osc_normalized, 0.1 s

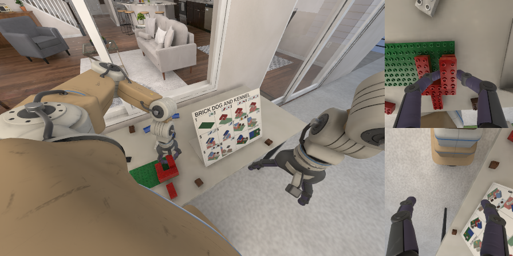R 345 -40 243, 0 0 -100, 0 100 0, 126, tips 0 -74 146, 0 74 147. L 234 340 62, -1 1 -100, 92 -38 -1, 25, tips 0 20 145, 0 -21 146. Base. Head 42 48. Camera 81 55 639, 49 44 -75, 67 -74 0

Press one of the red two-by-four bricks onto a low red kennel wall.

[0.000, 0.000, 0.000, 0.000, 0.000, 0.000, -1.00, 0.000, 0.000, 0.000, 0.000, 0.000, 0.000, -0.002, -0.005, -0.020, 0.000, 0.000, 0.000, 0.84, 0.000, 0.000, 0.000, 0.000, 0.000, 0.000, 0.000, 0.000, 0.000, 0.000, 0.000]
